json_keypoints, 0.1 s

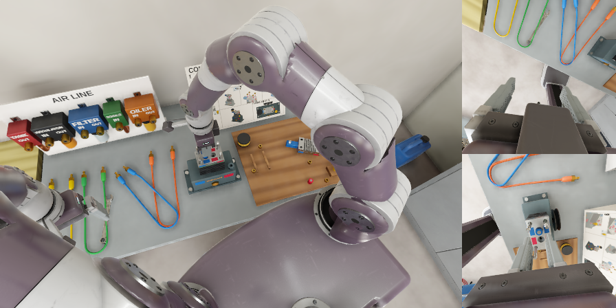R 439 -43 224, 0 -1 -100, 96 -26 1, 28. L 352 317 321, 0 0 -100, 0 -100 0, 94. Base. Camera 63 97 906, 41 -25 -88, -52 -85 0
{"right": {"points": [438.1, -41.9, 344.3, 415.3, -36.6, 224.2, 461.7, -49.3, 224.5]}, "left": {"points": [352.1, 317.0, 441.1, 351.8, 259.8, 321.2, 351.8, 373.8, 321.0]}, "base": [0.0, 0.0, 0.000]}

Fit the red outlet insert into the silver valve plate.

{"right": {"points": [421.6, -65.7, 357.9, 396.3, -60.1, 237.9, 446.5, -73.8, 238.0]}, "left": {"points": [352.0, 316.9, 441.1, 351.8, 259.8, 321.1, 351.9, 373.8, 321.1]}, "base": [0.0, -0.1, 0.000]}
